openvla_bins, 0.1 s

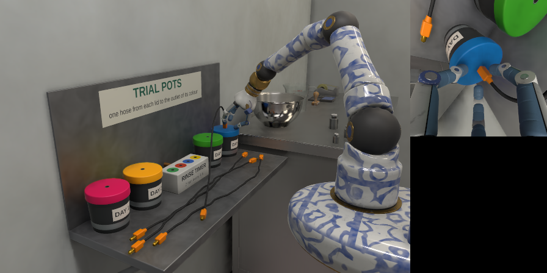R 103 -59 1377, -47 72 51, -75 -63 19, 39, tips 0 -28 147, 24 14 147, -23 13 146. Base. Camera 484, -2 -96 -29

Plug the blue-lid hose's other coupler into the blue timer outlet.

134 128 115 128 128 128 66 128 128 128 128 128 128 128 128 128 128 128 128
